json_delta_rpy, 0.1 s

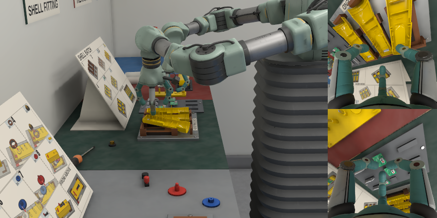R 501 -288 48, 0 0 -100, -50 87 0, 20, tips 0 -18 133, 16 9 133, -15 9 133. L 561 8 88, 0 -24 -97, -1 97 -24, 70, tips 0 43 147, 37 -22 147, -38 -21 147. Base. Camera 457 1388 519, 5 -95 -31, -100 -4 -3

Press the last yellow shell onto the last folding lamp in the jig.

{"left": {"position": {"x": -2.9, "y": 5.2, "z": 0.3}, "rotation": {"roll": 2.0, "pitch": 0.0, "yaw": 0.0}, "grip": 0.50}}
